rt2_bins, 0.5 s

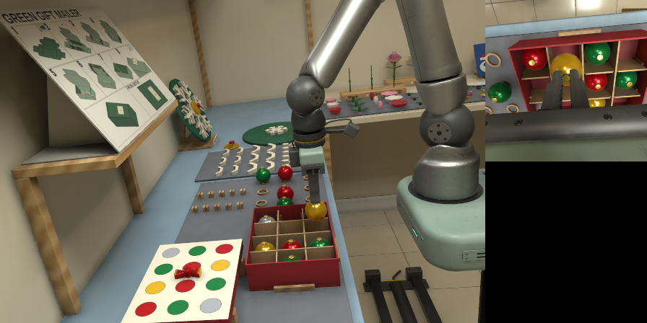R 356 133 138, 0 0 -100, 1 100 0, 9. Base. Camera 384 972 551, 13 -93 -35, -99 -8 -14

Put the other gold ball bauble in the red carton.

0 128 128 87 128 128 128 240 128 128 128
